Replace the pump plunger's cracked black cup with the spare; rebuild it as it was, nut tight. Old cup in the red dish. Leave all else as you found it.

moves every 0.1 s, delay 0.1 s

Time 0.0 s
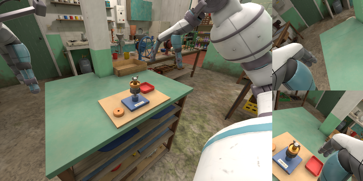C531 R535537374500600500426500567119t521486652i530630654m506630655e637557336 L413539328500600500575500433119t522514652i530370654m506370654e370510217

hold
B500499500
B499495500
B498490500
B498484500
B497480500
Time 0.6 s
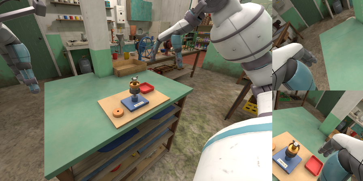C531 R535537374500600500426500567119t521486652i530630654m506630655e638557337 L413539328500600500575500433119t522514652i530370654m506370654e371510218

B496475500
B496472500
B496468500
B495466500
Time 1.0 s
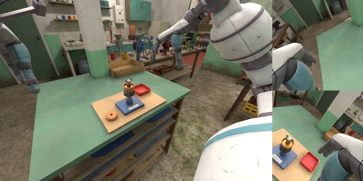C531 R535537374500600500426500567119t521486652i530630654m506630655e639557337 L413539329500600500575500433119t522514652i530370654m506370654e371510219

B494464501
B494462501
B494462500
B495462500
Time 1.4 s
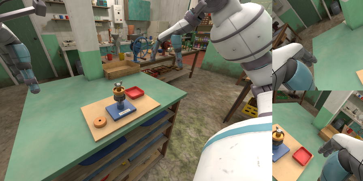C531 R535537374500600500426500567119t521486652i530630654m506630655e639557337 L413539328500600500575500433119t522514652i530370654m506370654e371510219

B495463500
B495464500
B495467500
B495470500
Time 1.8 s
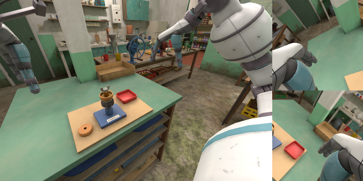C531 R535537374500600499426500567119t521486652i530630654m506630655e639557336 L413539328500600500575500433119t522514652i530370654m506370654e371510218

B496473500
B497477500
B497482500
B498487500
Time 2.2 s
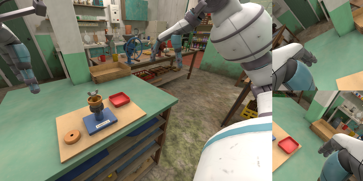C531 R535537374499600499426500567119t521486652i530630654m506630655e638557336 L413539328500600500575500433119t522514652i530370654m506370654e370510218

B499491500
hold
hold
hold
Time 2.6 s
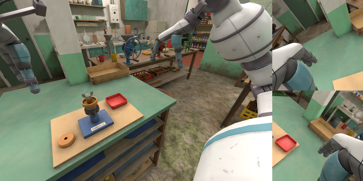C531 R535537374499600499426500567119t521486652i530630654m506630655e637557335 L413539328500600500575500433119t522514652i530370654m506370654e370510217

hold
hold
hold
hold
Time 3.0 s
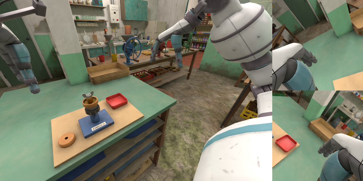C531 R535537374500600500426500567119t521486652i530630654m506630655e637557336 L413539328500600500575500433119t522514652i530370654m506370654e370510217

hold
hold
R492501495t500503501i500497501m500497500 L499500498500503500500t500497501i500503501m500504500
R482501490500501500500t500506501i500493501m500493500 L497500497500508500500t500494501i500507501m500507500
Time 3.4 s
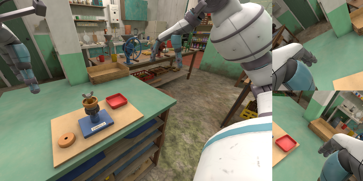C531 R534537373499600499426500567119t521487652i530629654m506630654e637557336 L413539328500600500574500432119t522513652i530371654m506371654e369511217

R469502484500502500500t500510501i500490501m500490500 L494500495500513500500t500491501i500510501m500510500
R459502479500503500500t500511501i500490500m500489500 L493500493500516500500t500489500i500510500m500510500
R454503476500504500500t500511500i500491500m500489500 L492500492500517500500t500489500i500509500m500511500
R453504475500504500500t500510500i500490500m500489500 L493500492500518499500t500489500i500510500m500511500
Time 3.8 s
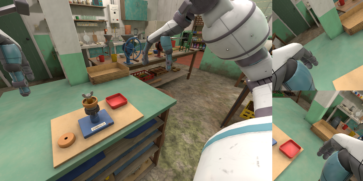C531 R519538366500600499429500570096t521500654i530616655m506617654e631548343 L411539326499600500557500418096t522500653i530384655m506383654e366515210

R453504475500503500500t500510500i500490500m500489500 L493500492500519499500t500491501i500506500m500504500e492512479
R453504475500503501500t500510500i500490500m500489500 L493500492501519499500t500498500i500499500e492511477
R453503475500503501500t500511500i500490500m500489500 L493500492501519499500t500499500i500500499m500502500e493513480
R452503475500503501500t500510500i500489500m500489500 L493500491500518500500t500494500i500505500m500503500
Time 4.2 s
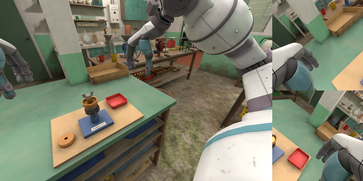C531 R498540356500600500432500574070t521512654i530603655m506603655e619534352 L408539323500600501532501405085t522494653i530388655m506388654e363520201

R452505475500503500500t500509500i500489500m500489500e456464522 L492502492500518500500t500481499i500514500m500508499
R452503476500503500500t500509500i500490500m500494500e455465521 L492500493500519499500t499500500i500501500m500501500
R453504475500503500500t500508500i500495500m500495500e451465518 L492501492500519499500t499507500i500496500
R453503475500504501500t500501500i500497500m500498500e449465515 L492500492500518499500
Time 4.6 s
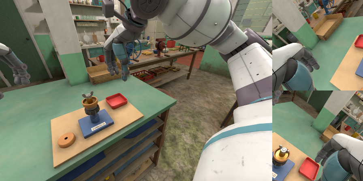C531 R478541345501600500436501577048t521524654i530591655m506593655e600517361 L405539319500600500505500400075t521488654i530393655m506392654e361526196

R454503475500504501500t501512498i500489498m500493499e446466512 L493499492500518500500
R456504476500504501500t500501500i500499500m500498500e446469509 L493499492500519500500
R462506480500503500500t500505499i500497499m500498499 L493501492500519500500
R468507484500502500500t499497501i500505501m500501501 L493501493500518499500
